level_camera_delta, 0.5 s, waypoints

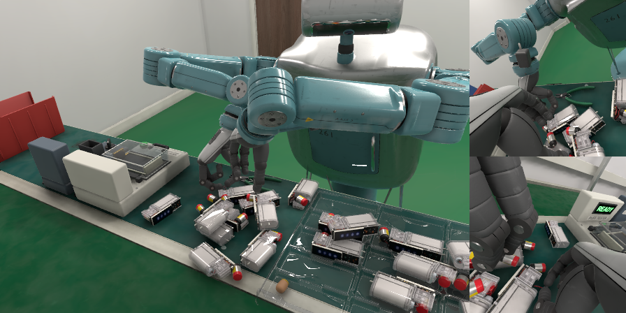R -65 465 663, 18 94 -29, -97 13 -18, 0, tips 18 35 107, 19 55 108, 7 44 67. L -5 382 579, -7 100 -2, 39 1 -92, 51, tips 15 -14 124, 21 -80 125, 4 -80 125. Camera 476, -4 50 87, 100 9 0

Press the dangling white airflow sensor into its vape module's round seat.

R498492497493500464501t500503498i501497499m500500500 L487506518499525503501t500500500i500500500m500500500
